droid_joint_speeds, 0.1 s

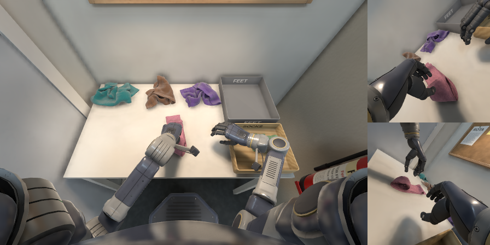R joints 49 -2 -17 89 71 -90 -93, 406 -159 883, 29 50 -82, 42 71 57, 45, tips 15 16 124, 21 77 125, 4 77 125, -12 77 121, -28 79 109. L joints -44 -7 5 113 -20 -66 30, 397 29 898, 13 -3 -99, -97 18 -14, 30, tips 15 -25 124, 21 -69 125, 4 -69 125, -12 -70 121, -28 -72 109. Torso joints 662. Base. Head 0 58. Camera 101 0 1508, 53 0 -85, 0 -100 0

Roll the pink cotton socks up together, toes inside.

[0.00, 0.00, 0.00, 0.00, 0.00, 0.00, 0.00, 0.53, 0.000, 0.000, 0.000, 0.000, 0.000, 0.000, 0.000, 0.000, 0.000, 0.000, 0.000, 0.000, 0.000, 0.000, 0.000, 0.00, 0.00, 0.00, 0.00, 0.00, 0.00, 0.00, 0.64, -0.001, 0.038, 0.000, 0.000, -0.029, 0.000, 0.000, -0.027, 0.000, 0.000, -0.029, 0.000, -0.001, -0.038, 0.000, 0.000, 0.000, 0.000, 0.00, 0.00, 0.00]
